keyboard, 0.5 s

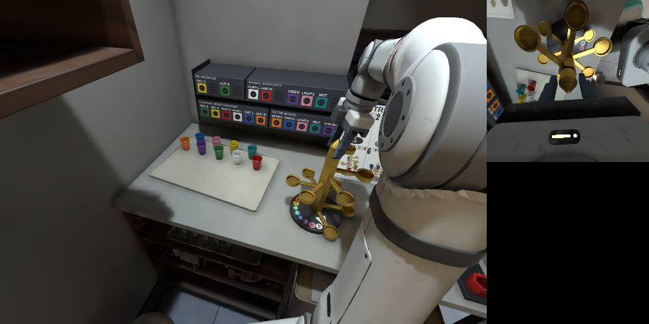R 250 345 482, -15 99 1, -4 0 -100, 42. Base. Head -6 39. Camera 621, 0 63 77, 100 0 0

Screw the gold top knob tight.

> f2 l7
